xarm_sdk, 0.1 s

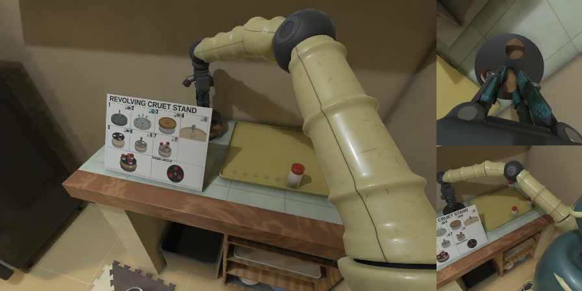R 971 -45 147, 0 0 -100, 99 16 0, 27. Base. Camera 135 -11 595, 77 -10 -64, -12 -99 0
arm.set_servo_cartesian([970.9, -44.7, 146.7, -180.0, -0.1, 99.1])
arm.set_gripper_position(201)
base.move(0.0, 0.0, 0.0)

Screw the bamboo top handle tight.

arm.set_servo_cartesian([971.3, -44.0, 145.4, -180.0, -0.1, 72.1])
arm.set_gripper_position(136)
